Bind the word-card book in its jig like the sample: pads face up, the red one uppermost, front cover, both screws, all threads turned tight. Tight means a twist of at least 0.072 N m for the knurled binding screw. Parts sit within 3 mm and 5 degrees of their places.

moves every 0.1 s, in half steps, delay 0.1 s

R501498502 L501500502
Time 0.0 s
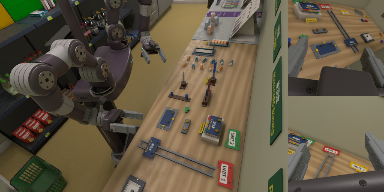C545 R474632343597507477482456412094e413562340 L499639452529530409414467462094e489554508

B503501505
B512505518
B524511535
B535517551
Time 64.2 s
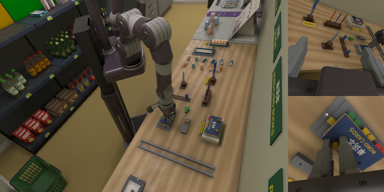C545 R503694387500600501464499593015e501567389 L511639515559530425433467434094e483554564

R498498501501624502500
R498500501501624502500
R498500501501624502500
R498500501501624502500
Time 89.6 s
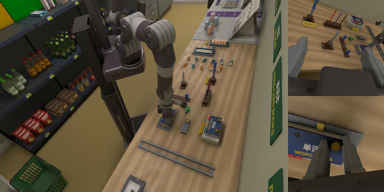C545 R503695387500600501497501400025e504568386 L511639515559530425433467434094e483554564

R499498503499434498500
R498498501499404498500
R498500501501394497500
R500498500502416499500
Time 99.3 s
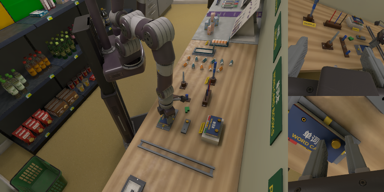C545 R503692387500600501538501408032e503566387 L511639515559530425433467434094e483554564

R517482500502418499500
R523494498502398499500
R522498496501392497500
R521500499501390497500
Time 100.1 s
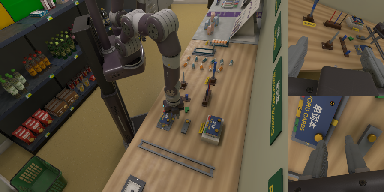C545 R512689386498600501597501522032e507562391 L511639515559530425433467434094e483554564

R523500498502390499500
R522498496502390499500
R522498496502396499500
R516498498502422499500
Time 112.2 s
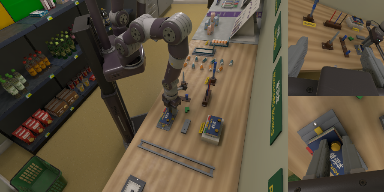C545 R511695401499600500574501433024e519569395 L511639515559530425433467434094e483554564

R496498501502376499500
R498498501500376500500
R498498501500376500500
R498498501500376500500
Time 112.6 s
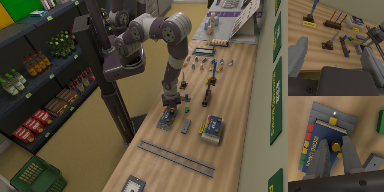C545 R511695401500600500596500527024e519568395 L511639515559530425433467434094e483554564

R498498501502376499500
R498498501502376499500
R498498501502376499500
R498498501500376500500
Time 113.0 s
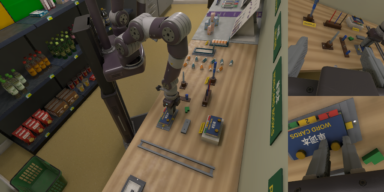C545 R511695401500600500549500587024e518568395 L511639515559530425433467434094e483554564

R498498501500376500500
R498498501500376500500
R498498501502376499500
R498500501502376499500
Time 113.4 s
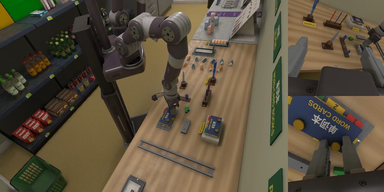C545 R510695401499600500462500593024e518568395 L511639515559530425433467434094e483554564

R498500501501376497500
R498498501501376497500
R500498500500376500500
R500498500500376500500
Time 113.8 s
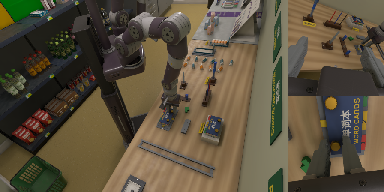C545 R510695401500600501404500528024e518568395 L511639515559530425433467434094e483554564

R498498501500392500486
R498498501500474500500
R498498501500566500500
R498498501500614500500
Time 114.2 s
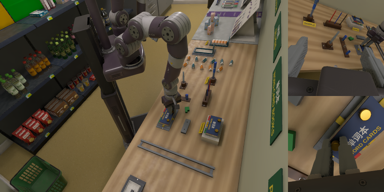C545 R511695401499600500406499467015e518568396 L511639515559530425433467434094e483554564

R496498501498624501494
R498498501498626501500
R498498501498624501500
R498498501498624501500
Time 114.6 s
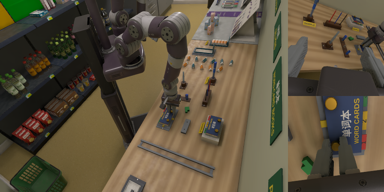C545 R510695401500600500419500559015e517568396 L511639515559530425433467434094e483554564

R498498501498624501500
R498498501500624500500
R498498501500624500500
R498498501498624501500
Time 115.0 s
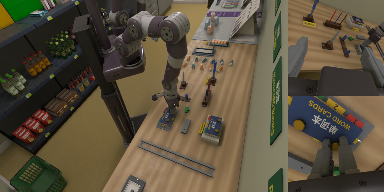C545 R510695401500600500484500599015e517568396 L511639515559530425433467434094e483554564

R498498501498624501500
R498498501498624501500
R498498501498624501500
R498500501498624501500
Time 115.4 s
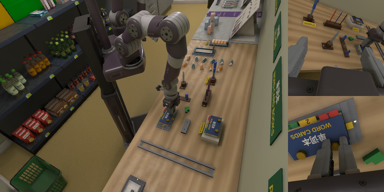C545 R510695401500600500575500566015e517568396 L511639515559530425433467434094e483554564

R498500501498624501500
R498500501498624501500
R498500501498624501500
R498500501498624501500
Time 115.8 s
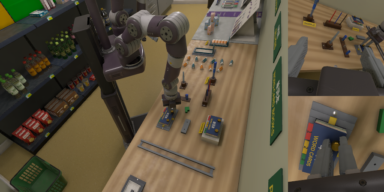C545 R510695401499600500598501482015e517568396 L511639515559530425433467434094e483554564

R498500501498626501500
R498500501498626501500
R498500501497624499500
R498500501497624499500
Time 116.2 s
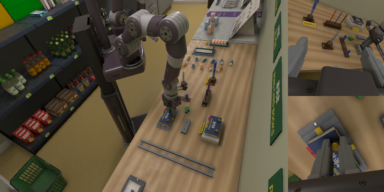C545 R510695401499600500556501417015e516568397 L511639515559530425433467434094e483554564

R498500501498616501500
R498498501500574500500
R498498501500528500500
hold
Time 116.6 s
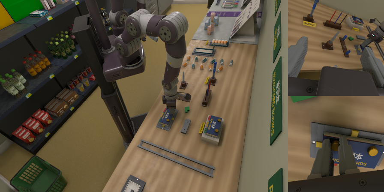C545 R511695401500600500484500401015e516568397 L511639515559530425433467434094e483554564

hold
R498498501500450500510
R498498501500400500509
R498500501502378499500
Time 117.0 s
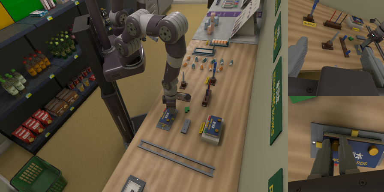C545 R510695401500600500494500400019e516568397 L511639515559530425433467434094e483554564

R498500501502376499500
R498498501502376499500
R498498501502376499500
R498498501502376499500
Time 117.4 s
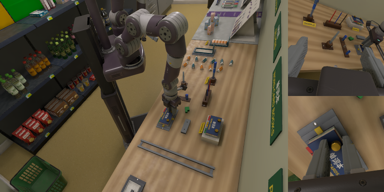C545 R510695401500600500574500433024e516568397 L511639515559530425433467434094e483554564

R498498501501376497500
R500498500501376497500
R498498501500376500500
R498498501500376500500
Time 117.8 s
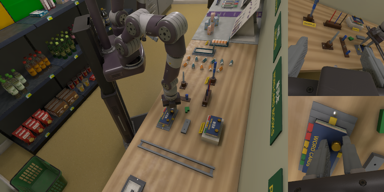C545 R510695401500600500599500516024e515568397 L511639515559530425433467434094e483554564

R498498501500376500500
R498498501502374499500
R498498501502376499500
R498498501502376499500
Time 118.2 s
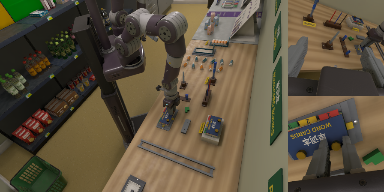C545 R510695401500600500538500592024e515568397 L511639515559530425433467434094e483554564

R498500501500376500500
R499500503500376500500
R499498503500376500500
R498498501502376499500
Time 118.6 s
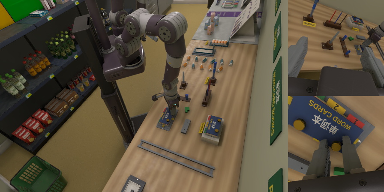C545 R510695401499600500462500593024e516568397 L511639515559530425433467434094e483554564

R498498501502376499500
R498498501501376497500
R498498501501376497500
R498498501500376500500e507502495 Le499500498
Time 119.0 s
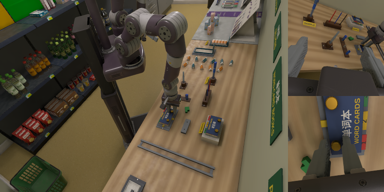C545 R510695401500600500404500528024e515568397 L511639515559530425433467434094e483554564

R498498501500392500486
R500500500500476500500
R500500500500566500500
R500500500498614501500
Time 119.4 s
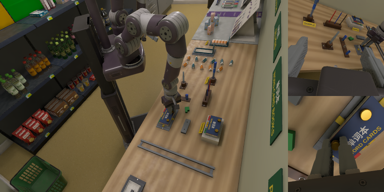C545 R510695401499600500406499467015e516568397 L511639515559530425433467434094e483554564

R498500501498626501500
R498500501498626501494
R498500501498624501500
R498500501498624501500
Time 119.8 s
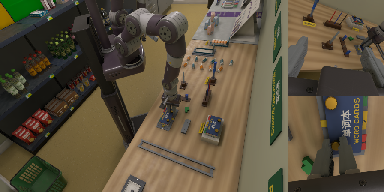C545 R511695401500600500419500559015e516568397 L511639515559530425433467434094e483554564

R498500501498624501500
R498500501500624500500
R498500501500624500500
R498500501498624501500
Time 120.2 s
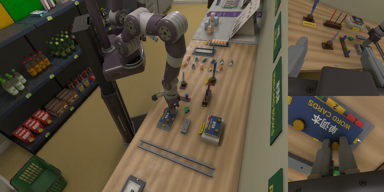C545 R511695401500600500496500600015e515568397 L511639515559530425433467434094e483554564

R498500501498624501500
R498500501498624501500
R498500501500624500500
R498500501500624500500
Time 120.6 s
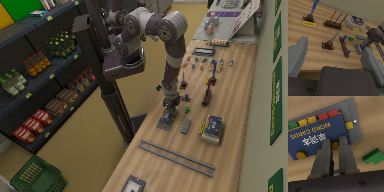C545 R511695401500600500568500574015e515568397 L511639515559530425433467434094e483554564

R498500501498624501500
R498500501498624501500
R498500501498626501500
R498500501500626500500
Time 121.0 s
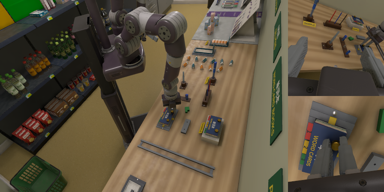C545 R510695401500600500600500493015e515568398 L511639515559530425433467434094e483554564

R498500501498624501500
R498500501498624501500
R498500501498624501500
R498500501498624501500
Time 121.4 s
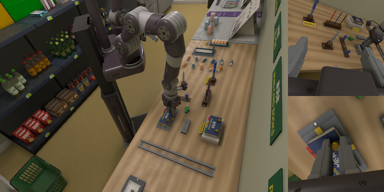C545 R510695401500600500556500417015e515568398 L511639515559530425433467434094e483554564

R500500500498608501510
R500500500500524500509
R498500501500434500500
R496498501500386500500
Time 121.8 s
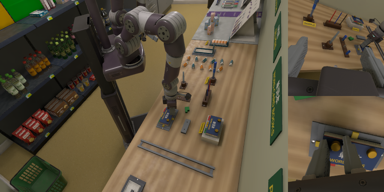C545 R511695401500600500498500400025e515568398 L511639515559530425433467434094e483554564

R498498501501376497500
R498498501502376499500
R498498501502376499500
R498498501502374499500
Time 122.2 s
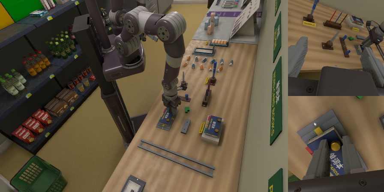C545 R510695401500600500581500441024e515568398 L511639515559530425433467434094e483554564

R498498501502374499500
R498498501500376500500
R498498501499376498500
R498498501502376499500
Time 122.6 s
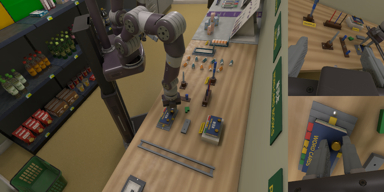C545 R510695401499600500599500516024e514568398 L511639515559530425433467434094e483554564

R498498501502376499500
R500500500502376499500
R498500501500376500500
R498498501500376500500
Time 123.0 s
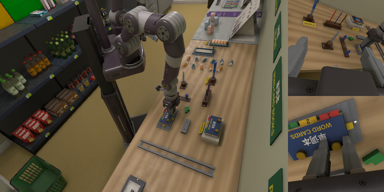C545 R510695401500600500549500587024e514568398 L511639515559530425433467434094e483554564

R498498501502376499500
R500498500502376499500
R498498501500376500500
R499498503499376498500
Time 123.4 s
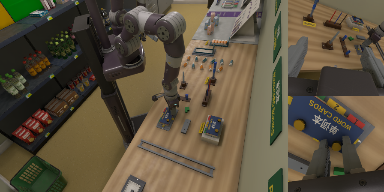C545 R510695401500600500462499592024e514568398 L511639515559530425433467434094e483554564

R499498503502376499500
R498498501502376499500
R498498501502376499500
R498500501502376499500
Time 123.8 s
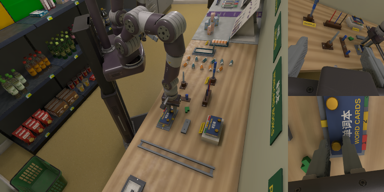C545 R511695401500600500404499528024e514568398 L511639515559530425433467434094e483554564

R498500501499384498500
R498498501499426498500
R498498501500470500500
hold
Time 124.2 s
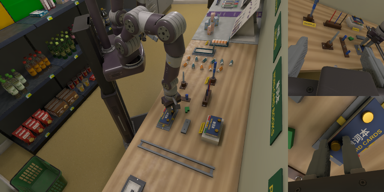C545 R510695401500600500411500454024e514568398 L511639515559530425433467434094e483554564

hold
R498498501500552500486
R498498501500602500500
R498498501498622501500
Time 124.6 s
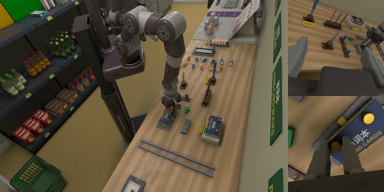C545 R510695401499600500407500463015e514568398 L511639515559530425433467434094e483554564

R498498501498624501500
R500498500498624501494
R500498500498624501500
R498498501498624501500
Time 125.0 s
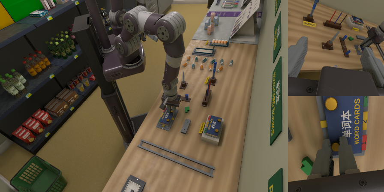C545 R510695401500600500413500549015e514568398 L511639515559530425433467434094e483554564

R498498501498624501500
R498498501498624501500
R498498501498624501500
R498498501500626500500e502500499
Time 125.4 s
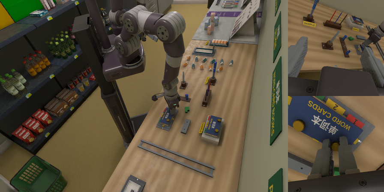C545 R510695401499600500484500599015e514568399 L511639515559530425433467434094e483554564

R498498501500624500500
R498498501498624501500
R498498501498624501500
R498498501498624501500
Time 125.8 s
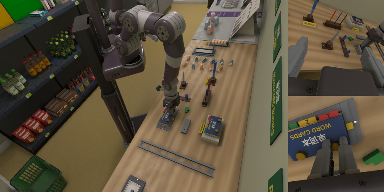C545 R510695401499600500568500574015e514568398 L511639515559530425433467434094e483554564

R498498501498624501500
R498498501498624501500
R498498501498624501500
R498498501498626501500
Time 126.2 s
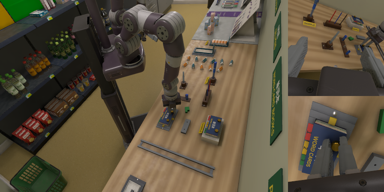C545 R510695401499600500600501493015e514568399 L511639515559530425433467434094e483554564

R498498501498626501500
R498498501498624501500
R498498501498624501500
R498498501498624501500
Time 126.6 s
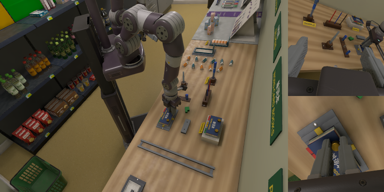C545 R510695401500600500556501417015e513568399 L511639515559530425433467434094e483554564

R498498501498608501510
R498498501498528501509
R498498501500440500500
R498498501501392497500
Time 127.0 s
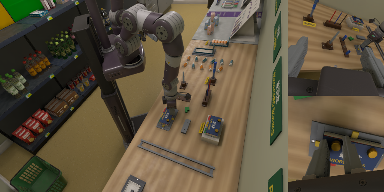C545 R510695401499600500497500400025e513568399 L511639515559530425433467434094e483554564

R498500501501382497500
R498500501500382500500
R500498500500384500500
R500498500502384499500
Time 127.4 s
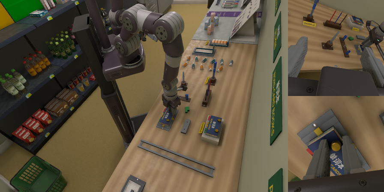C545 R510695401500600500570500429024e513568399 L511639515559530425433467434094e483554564

R498498501502382499500
R498498501502382499500
R498498501500384500500
R498498501500384500500
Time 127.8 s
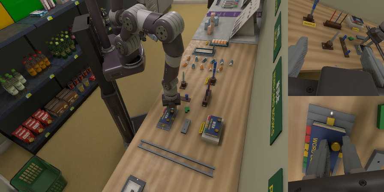C545 R510695401500600500600500505024e513568399 L511639515559530425433467434094e483554564

R498498501502382499500
R498498501502382499500
R498500501502384499500
R498500501500384500500
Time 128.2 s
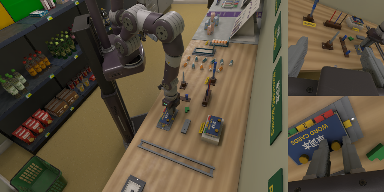C545 R510695401500600500562500578024e513568399 L511639515559530425433467434094e483554564

R498498501500384500500
R499498503502382499500
R499498503502382499500
R498498501501384497500
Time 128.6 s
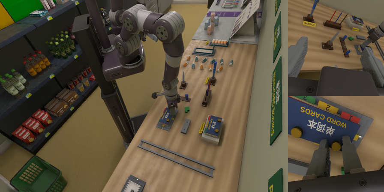C545 R510695401499600500483500598024e513568399 L511639515559530425433467434094e483554564

R500498500499384498500
R498498501500384500500
R498498501500382500500
R498498501502382499500
